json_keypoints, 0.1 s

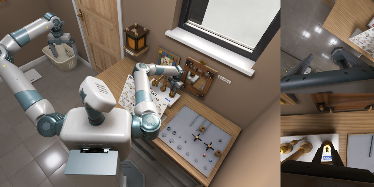R 636 -482 113, 1 0 -100, -80 -60 0, 31. L 606 322 514, 0 0 -100, 0 -100 0, 128. Base. Camera -328 -185 1279, 63 -1 -78, 2 -100 2
{"right": {"points": [635.6, -481.4, 233.4, 656.4, -466.7, 113.4, 616.0, -497.0, 113.4]}, "left": {"points": [606.3, 322.6, 634.0, 606.0, 248.5, 514.0, 605.9, 396.5, 513.9]}, "base": [0.0, 0.0, 0.000]}

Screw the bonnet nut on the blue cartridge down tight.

{"right": {"points": [632.9, -481.9, 234.7, 654.8, -457.4, 114.7, 611.2, -506.3, 114.6]}, "left": {"points": [605.0, 322.7, 634.4, 604.9, 248.7, 514.4, 604.8, 396.7, 514.3]}, "base": [0.0, 0.1, 0.000]}
